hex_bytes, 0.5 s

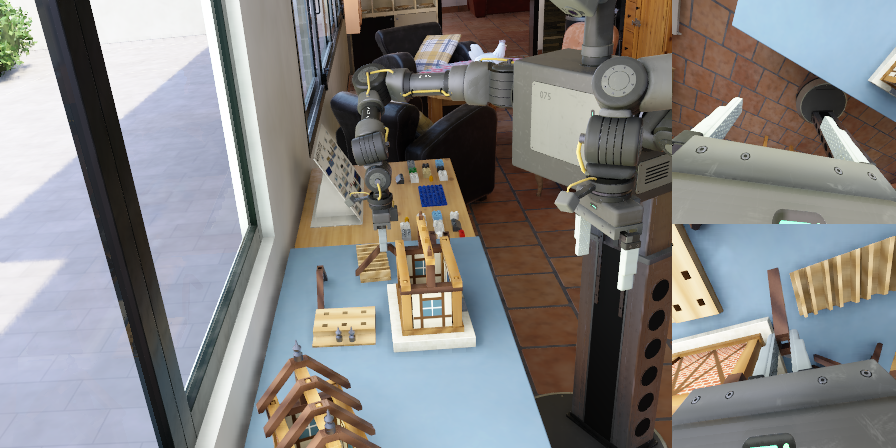R 52 843 1639, 0 100 0, 4 0 100, 17. L 378 545 927, 0 100 0, -21 0 98, 110. Base. Camera 978, -4 42 91, 100 10 0

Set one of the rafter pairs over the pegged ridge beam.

78F716254800800800FF8800800800800800800000800800800
